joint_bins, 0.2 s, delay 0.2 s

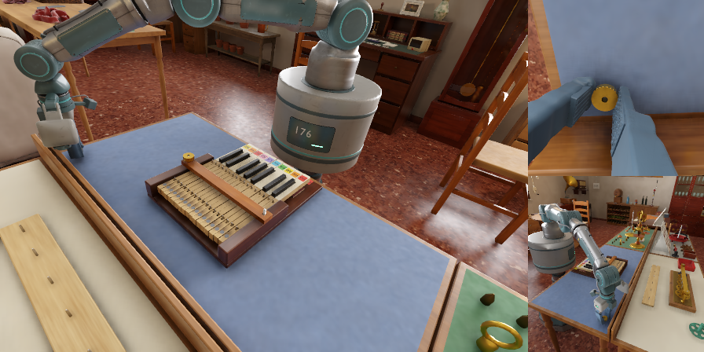R joints 50 81 37 0 62 -12, 524 -579 743, 0 0 -100, 61 79 0, 25. Torso joints 183. Base. Camera 920 119 1196, -76 -25 -60, -39 92 10

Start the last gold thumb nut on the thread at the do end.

121 101 168 128 115 88 0 128 128 128 128
